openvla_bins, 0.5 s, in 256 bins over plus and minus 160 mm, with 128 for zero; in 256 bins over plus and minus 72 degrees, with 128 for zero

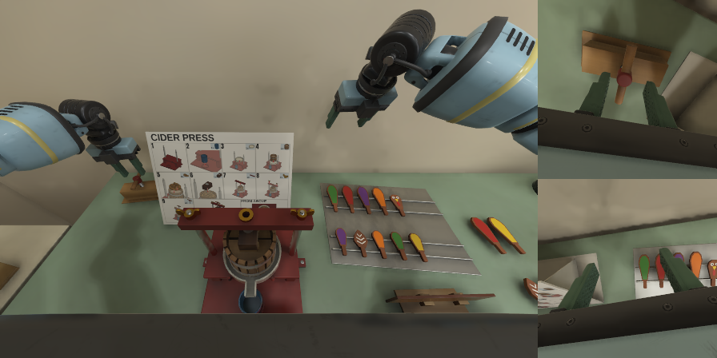R 210 -155 491, -3 30 95, 100 -5 5, 80. L -459 -23 606, 1 67 74, 99 -11 9, 44. Base. Head 0 48. Camera 552, 0 -67 -74

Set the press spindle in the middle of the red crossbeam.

128 128 128 128 128 128 186 125 141 139 128 127 128 103 128 128 128 128 128
